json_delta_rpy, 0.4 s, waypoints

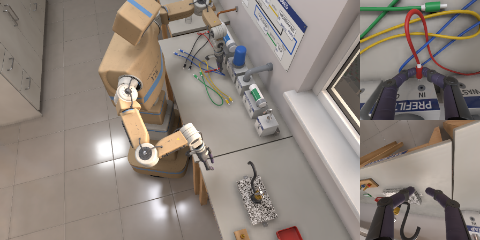R 454 -426 112, 44 -15 -88, -4 98 -19, 23, tips 0 -20 146, 0 20 147. L 433 288 61, 10 6 -99, -38 92 1, 7, tips 0 11 145, 0 -13 145. Base. Camera 446 -907 1328, -14 51 -85, 98 17 -6

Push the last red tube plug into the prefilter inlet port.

{"right": {"position": {"x": -0.4, "y": -0.2, "z": -0.3}, "index": {"index_x": 0.0, "index_y": 0.3, "index_z": 0.1}}, "left": {"position": {"x": 21.4, "y": 10.2, "z": -10.3}, "rotation": {"roll": 0.8, "pitch": 1.4, "yaw": 4.6}, "grip": 0.00, "thumb": {"thumb_x": 0.0, "thumb_y": -31.9, "thumb_z": -21.0}, "index": {"index_x": 0.0, "index_y": 45.8, "index_z": -34.8}}, "base": {"forward": -0.1, "left": 0.0, "turn_left": 0.0}}
